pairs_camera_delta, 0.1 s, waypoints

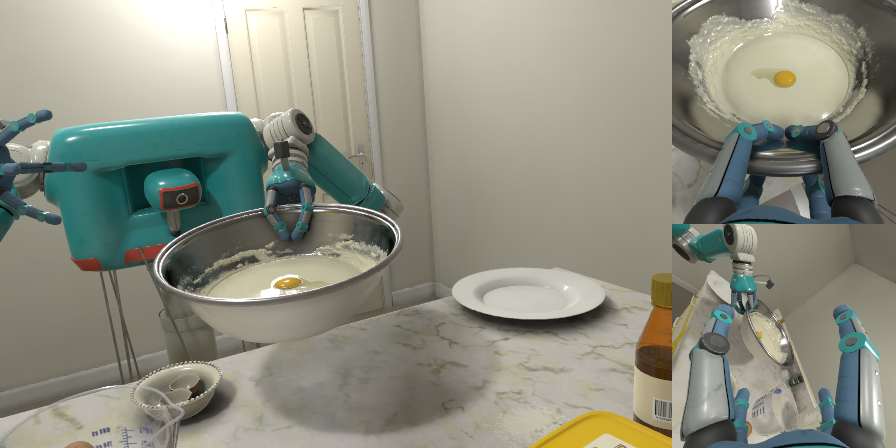R -404 -79 724, 100 -1 -10, -10 13 -99, 126, tips 0 -73 123, 72 0 123, 0 72 123, -72 0 123. L -68 22 795, 7 85 -52, -76 -29 -58, 8, tips 0 11 119, 10 0 119, 0 -10 119, -10 0 119. Camera 393, -10 -97 -22

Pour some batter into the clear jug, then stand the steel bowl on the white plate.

R: position x=-1 y=-1 z=+2 rotation rx=-0.1 ry=+0.0 rz=-0.1 | L: position x=-71 y=-39 z=-33 rotation rx=+0.9 ry=+1.4 rz=+0.4 grip=-8 thumb thumb_x=+0 thumb_y=-17 thumb_z=-13 index index_x=-27 index_y=+0 index_z=-24 middle middle_x=+0 middle_y=+28 middle_z=-24 ring ring_x=+28 ring_y=+0 ring_z=-24
